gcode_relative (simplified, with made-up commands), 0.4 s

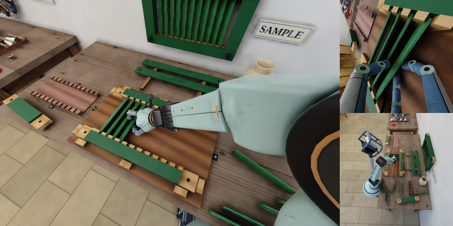R 241 494 24, 0 75 -66, -2 -66 -75, 29, tips 0 -24 146, 17 11 145, -19 12 146. Base. Head 23 56. Camera 42 238 517, 51 22 -83, 39 -92 0

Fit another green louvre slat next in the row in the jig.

G91 G1 X0.3 Y-10.9 Z9.5 A0.0 B0.0 C0.0 S31.5
M100 (index) 1.0 0.0 0.3
